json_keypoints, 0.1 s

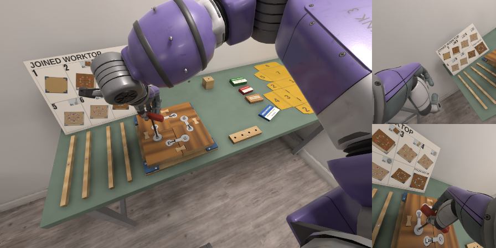R 492 -39 172, 1 -1 -100, 88 -47 1, 10, tips 20 34 124, 19 61 126, 3 58 124, -12 55 120. L 397 401 408, 0 0 -100, -100 0 0, 12, tips 18 -28 106, 18 -66 108, 6 -43 74, -10 -40 65. Base. Head -22 49. Camera 140 -29 504, 61 -24 -76, -37 -93 0
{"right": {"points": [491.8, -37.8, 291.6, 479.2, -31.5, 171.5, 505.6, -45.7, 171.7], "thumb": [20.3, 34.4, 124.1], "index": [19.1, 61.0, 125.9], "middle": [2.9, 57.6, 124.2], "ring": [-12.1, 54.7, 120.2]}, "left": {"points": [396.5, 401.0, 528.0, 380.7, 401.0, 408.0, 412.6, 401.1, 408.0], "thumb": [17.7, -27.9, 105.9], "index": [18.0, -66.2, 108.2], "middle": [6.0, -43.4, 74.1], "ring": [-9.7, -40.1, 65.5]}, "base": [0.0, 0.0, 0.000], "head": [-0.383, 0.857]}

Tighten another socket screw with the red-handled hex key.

{"right": {"points": [491.8, -37.9, 291.2, 483.3, -33.7, 171.1, 501.3, -43.4, 171.2], "thumb": [12.7, 72.4, 103.6], "index": [20.0, 35.0, 113.8], "middle": [5.0, 46.9, 118.8], "ring": [-11.7, 51.7, 118.9]}, "left": {"points": [396.6, 400.8, 528.1, 380.5, 400.8, 408.1, 412.9, 400.9, 408.1], "thumb": [17.6, -27.5, 106.7], "index": [18.5, -65.3, 108.3], "middle": [6.1, -43.5, 73.5], "ring": [-9.7, -40.2, 64.7]}, "base": [0.0, -0.2, 0.000], "head": [-0.381, 0.857]}
